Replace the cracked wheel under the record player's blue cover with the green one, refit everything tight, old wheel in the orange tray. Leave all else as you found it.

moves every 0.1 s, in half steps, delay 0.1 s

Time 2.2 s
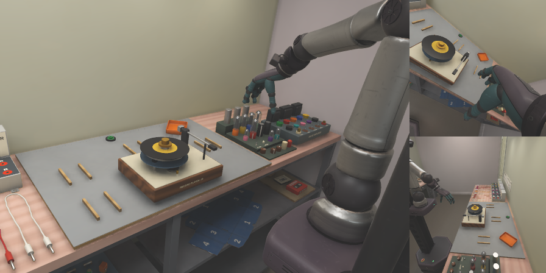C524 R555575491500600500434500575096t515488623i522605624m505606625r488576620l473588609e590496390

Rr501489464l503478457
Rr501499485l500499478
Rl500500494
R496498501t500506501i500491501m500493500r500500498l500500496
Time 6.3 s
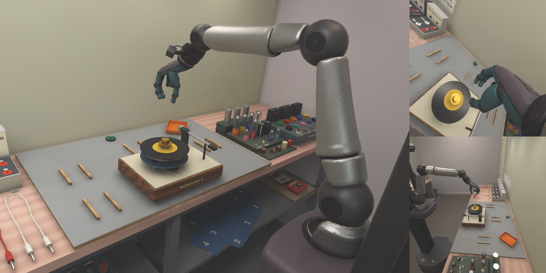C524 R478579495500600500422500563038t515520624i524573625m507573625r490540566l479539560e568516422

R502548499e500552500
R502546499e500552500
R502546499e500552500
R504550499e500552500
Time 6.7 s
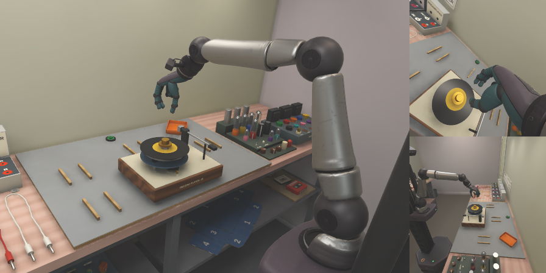C524 R478587495500600500422500563038t515520624i524573625m507573625r490540566l479539560e568525422

R504550499e500552500
R503550500e500552500
R503548500e500552500
R503544500e500552500
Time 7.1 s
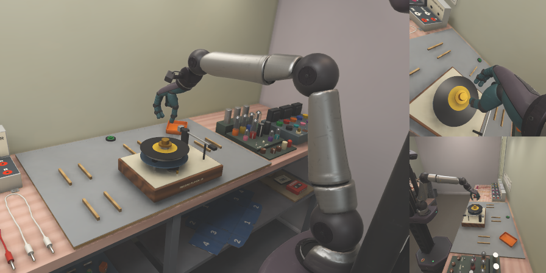C524 R479596495500600500422500563038t515520624i524573625m507573625r490540566l479539560e568534422

R503536500e502550499
R502520499e502534499
hold
hold
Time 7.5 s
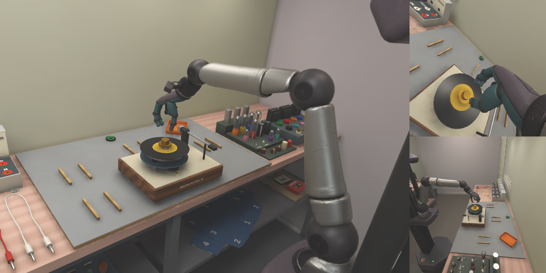C524 R479603495500600500422500563038t515520624i524573625m507573625r490540566l479539560e568542422

hold
hold
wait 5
R504518499
R507538499
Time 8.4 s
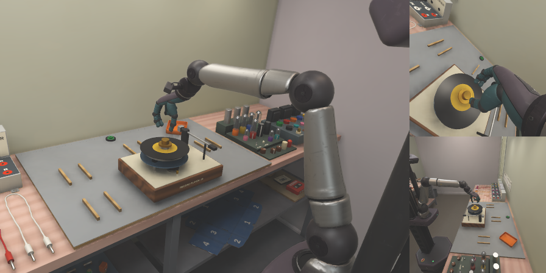C524 R478603495500600500422500563038t515520624i524573625m507573625r490540566l479539560e568542422

R509552498
R507552499
R504544499501502502500
R503538497501504502500t500506500i500495500m500495500
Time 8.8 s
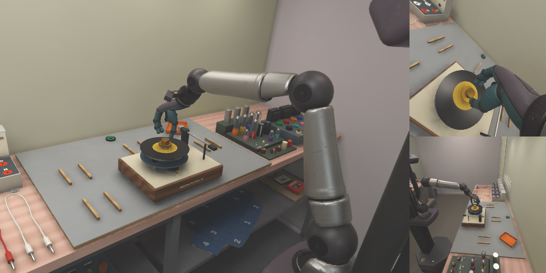C524 R479610495500600500422500563038t515520624i524573625m507573625r490540566l479539560e568543422

R503526497501502502500t500512500i500489500m500489500
R502514499500498500500t500512500i500489500m500489500
Rt500501500i500500499m499500500
Rt501510496i499499498m499499498r500500498l500500499
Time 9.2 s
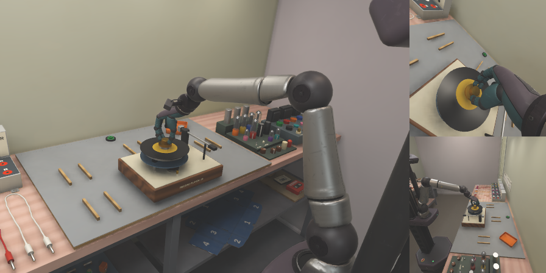C524 R479615495500600501423499563022t515527625i524565626m507564625r490540566l479539560e567543422

Rt502522492i499493497m499494496r500500497l500500497
Rt503529489i498489497m500489495r500500497l501500497
Ri499489497r500500497
R500498500501498502500t502528489i498487496m500489496r500500497l501501498
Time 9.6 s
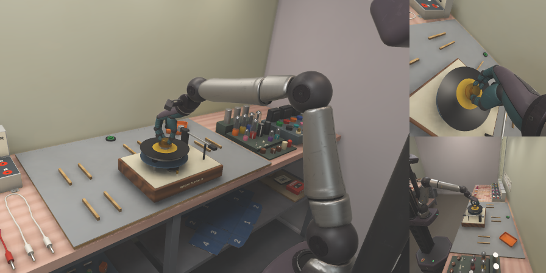C524 R479616495500600500422500563020t516529623i523565624m506564623r490540563l479539557e567543423

R500498500501482502500m500490496r500500497l501500498
R500498500500466500500r500500497l500500498
R500498500500452500500r500500497l500500498
R500498500498446501500
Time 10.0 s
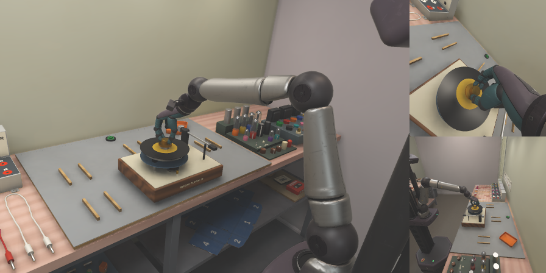C524 R479616495500600500417500556020t516529623i523564624m506563624r490540560l479540554e569543425

R500498500500444503500r500501498l500501498
R500498500500442503500
R500498500501444502500
R500498500500448500500t502528490r499501499l500501499
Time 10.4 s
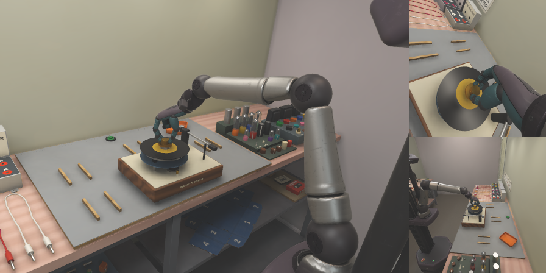C524 R479616495500600500404500528020t516529623i523565624m506563624r491541557l479541552e572547433

R500498500500462500500
hold
Rr500502499
hold
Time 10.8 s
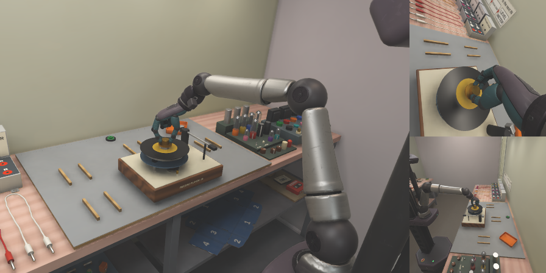C524 R479616495500600500400500504020t516529624i523565624m506563624r490541556l478542551e573551440

hold
R502498499501504502500t501514496i499493498m500495498
R502496499501508502500t500499500i500499500m500499500r500499500
Rt500498500i500502500m500502500
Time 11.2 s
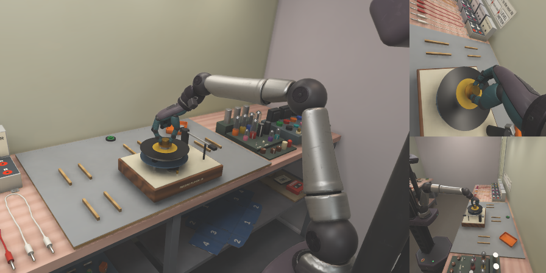C524 R479616495500600500400500504021t516529624i523565624m506564624r490543556l478542551e573551440

R501496502t500497500i500503500m500503500
R502498522
R506498539
R523500530i500498500
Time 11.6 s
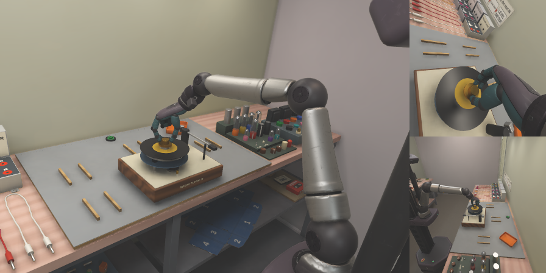C524 R479615497500600501400500507027t516526624i523568625m506567624r490542556l478542551e573550440

R538500499t500499500i500499500m500501500r500499502l500499504
R532496445i500501501m500502501r500499506l500499503
R512496409t499499500r500499506
R472500417i501491499l500500502
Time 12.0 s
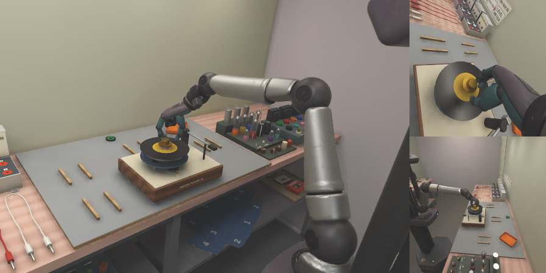C524 R483615497499600501400499508035t516525624i522580627m506569625r490541560l478541554e576550439

R447502455i501485498r500500502
R449502517i500495499m501489497
R468502555i500501500m500498499r500500502l500500502
R494500578r500500502
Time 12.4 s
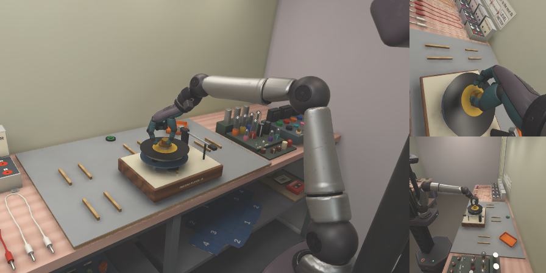C524 R476615491500600501400500507028t516524624i524567625m506568625r490541563l478541556e573549436

R514498585m500502501r500500502
R543500555t490506500m500501501l501499502
R561502498t489512499
R555496428t498503500
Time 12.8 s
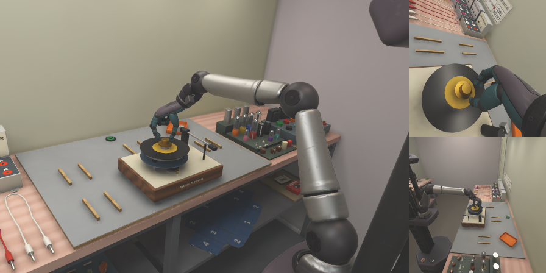C524 R479616502500600500400500507031t516523625i523569625m506569625r490541565l478540558e570554444

R525494396r500500501
R475498414
R444502455t501499500i501486499
R448500515i500496500m501490498
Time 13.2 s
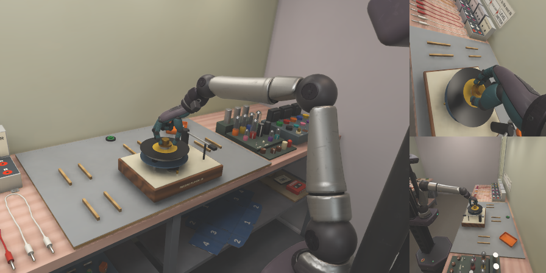C524 R481615489499600501400499507032t514525625i524570625m506573626r490541566l479540559e577546435

R467502554i500499500m500497499
R496500579i500501500m500500499
R515498587m500501500
R542500556t490506499i500501500
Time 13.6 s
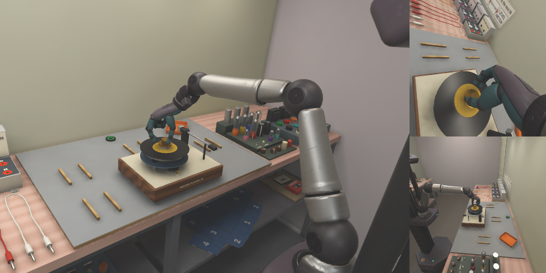C524 R476615495500600500400500506038t527516625i524568625m506569625r490541566l479540559e571552440

R561502498t489512498
R555496428t497503499
R525494396t500500501
R478498417t502499501i500492499
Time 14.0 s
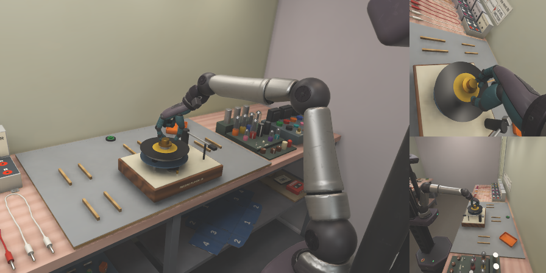C524 R483615496499600501400499507035t513525624i524580627m506570625r490541566l479540559e575550440

R447502458i500487498
R449500517i500496499m501490498
R467502554i500501500m500498500
R494500578
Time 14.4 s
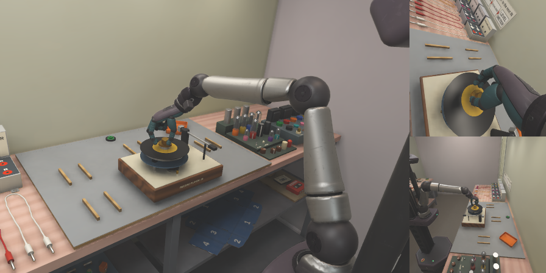C524 R476615491500600501400500507029t516524625i524568625m506569625r490541566l479540559e573549437

R514498585t496502499m500501500
R542498556t490506499
R561500498t489512498
R555496428t497503499
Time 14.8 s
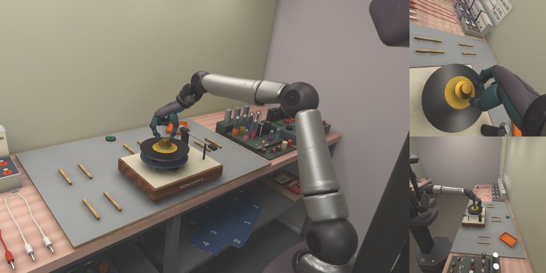C524 R479616502500600500400500507031t516523625i524570625m506569625r490541566l479540559e570554444

R525494396t500501500
R478498417t502499500i500491499
R447500458i500487498
R449500517i500496500m501490498
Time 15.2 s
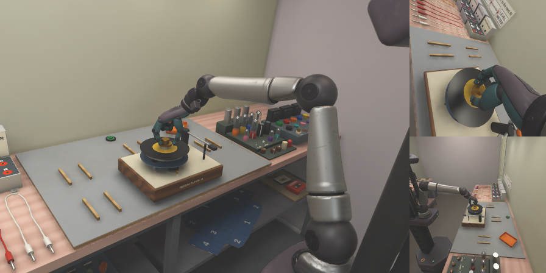C524 R481615489499600501400499507032t515525624i524570625m506573626r490541566l479540559e577547435

R467502554i500501500m500498499
R494500578
R514498585t496502500i500501500m500501500
R542500556t490505500
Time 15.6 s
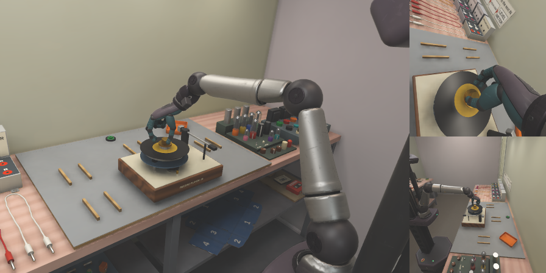C524 R476615495500600500400500506038t527516625i524569625m506569625r490541566l479540559e571552440

R561500498t489512499
R555496428t497503499
R525494396t499500500
R478498417t501499500i500488498
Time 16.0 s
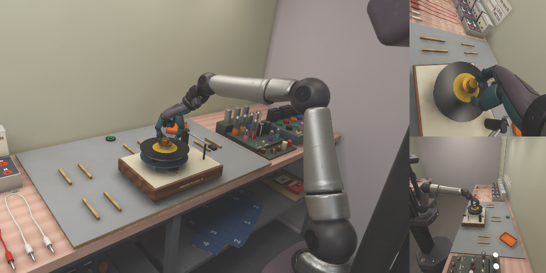C524 R483616496499600501400499507036t514525624i524582627m506570625r490541566l479540559e576550440

R445500460i499486498
R449500517i500496499m500490498
R468502553i500500501m500498500
R494500578i500502501
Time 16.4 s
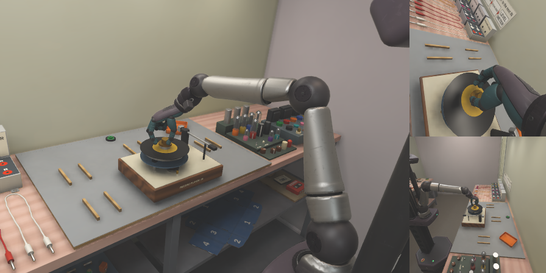C524 R476615491500600501400500507029t515524624i524567625m506568625r490541566l479540559e573549437

R515498587
R542500556t490506500m500501500
R560500497t490512499
R553496427t498503500
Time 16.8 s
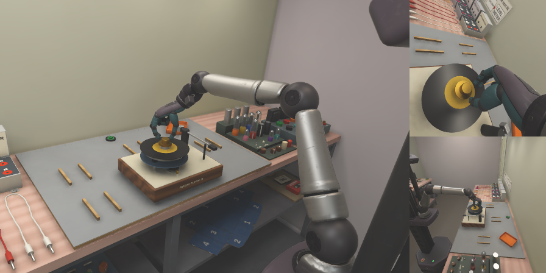C524 R479616502500600500400500507031t515523625i524569626m506569625r490541566l479540559e570555444

R525494396
R478498417t502499500i501488498l500500501
R448500460i499487498
R450500518i500497499m501490498
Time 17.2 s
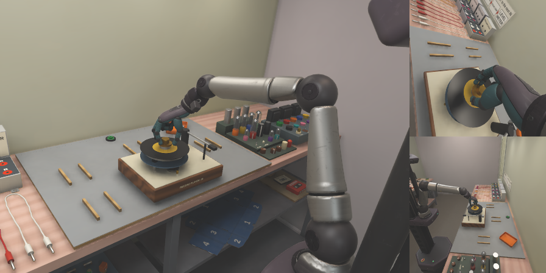C524 R481615489499600501400499507031t515525625i524569625m506573626r490541566l479539559e577547435

R468502553i500501500m500498500
R494500578
R514500585
R542500556t490505499
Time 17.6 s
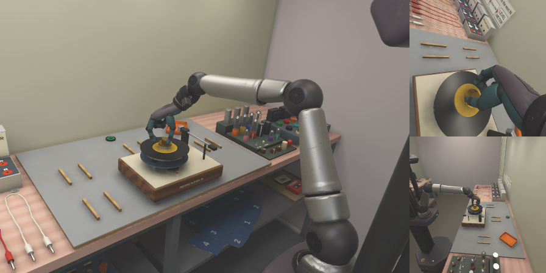C524 R476615495500600500400500506038t527516625i524569625m506569625r490541566l478540560e571552440

R561500498t489512498
R555496428t497503499
R525494396t499500500
R478498417i500488499
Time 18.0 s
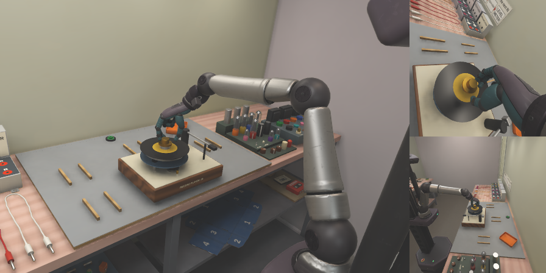C524 R483615496499600501400499508035t514525624i524581626m506570626r490541566l478540560e576550440

R446502454i499486498
R450502493t501500500i500496499m501490497
R467502504i500501500m500498499
hold
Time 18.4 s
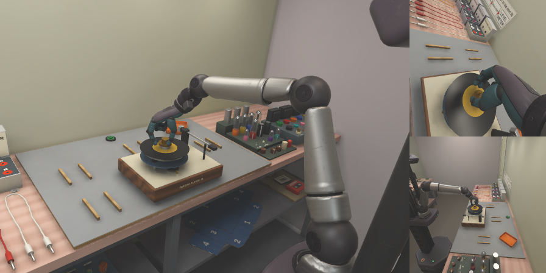C524 R476616489500600501400500507029t515524624i524567625m506568625r490541566l478540560e573548436

Rm500501501
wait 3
R502498524t500500501
R503498550
R507498577
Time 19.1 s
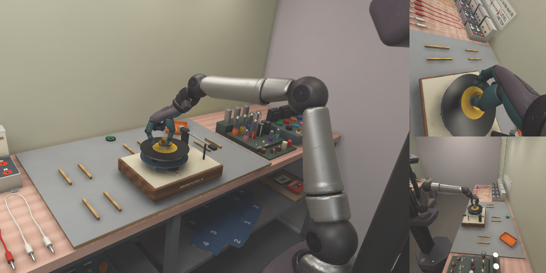C524 R475615489500600501400500507030t515524624i524569625m506569626r490541566l478540560e572549437

R516500588500500500500
R543502558t490503499
R561502501t489511498
R555498428t496504499
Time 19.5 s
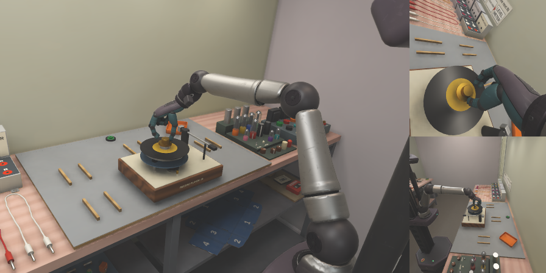C524 R478616502500600500400500507033t518521625i524569625m506569626r490541566l478540560e570555444

R525494396t498501500
R479500419i500488499
R448502457i500488498m502485496
R450502521i500497500m500485496
